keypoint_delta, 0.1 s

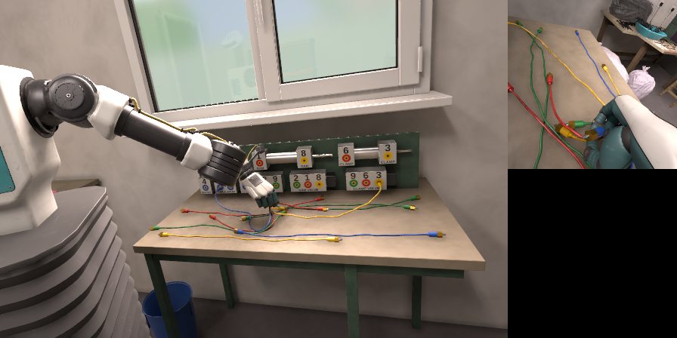R 1 437 946, 21 96 20, 55 5 -83, 0, tips 18 38 107, 19 49 109, 7 46 62, -10 43 55, -22 42 51. Base. Camera 478, -4 29 96, 99 14 0

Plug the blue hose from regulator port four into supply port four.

R448498519477495523479500526t505529476i507475473m500499501r500500500l500500500 B500500500
